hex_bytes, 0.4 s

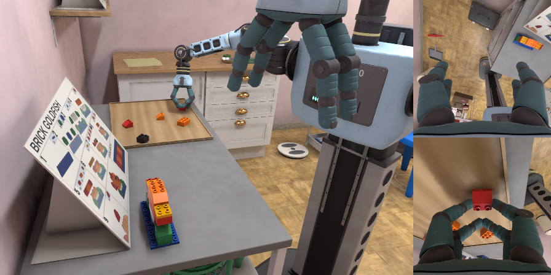R -86 471 1240, 0 95 -30, 100 0 -2, 25, tips 19 -20 130, 19 21 131, -19 6 126, -19 -5 126. L 95 105 331, 0 100 0, -61 0 79, 112, tips 19 66 131, 19 -66 131, -19 -66 131, -19 66 131. Base. Camera 511, 2 45 89, 100 -4 0

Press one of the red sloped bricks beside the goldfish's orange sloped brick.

2F682D6FB7DC809775E8C800800800800800800800800800800800800800800800800800800000800800800800800800800800800800800800800800800
